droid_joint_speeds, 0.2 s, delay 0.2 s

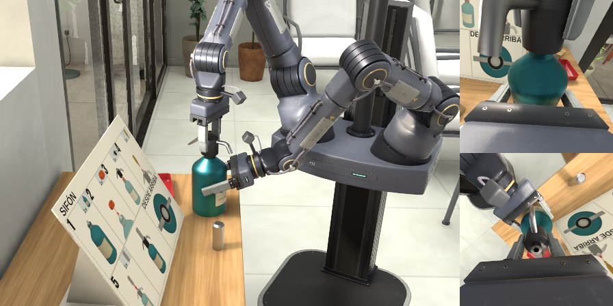R joints 5 20 3 102 -25 60 -76, 440 -270 195, -1 -1 -100, 100 -5 -1, 45. L joints -32 74 10 99 -13 -42 -22, 443 -274 83, 47 -81 -37, -87 -50 0, 89. Torso joints 480. Base. Camera 1546 360 773, -80 -41 -43, -47 88 3

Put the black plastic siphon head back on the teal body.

[-0.30, 0.02, -0.36, -0.01, 0.12, -0.01, 1.96, 0.69, 0.00, 0.00, 0.00, 0.00, 0.00, 0.00, 0.00, 0.29, 0.000, 0.000, 0.000, 0.00]
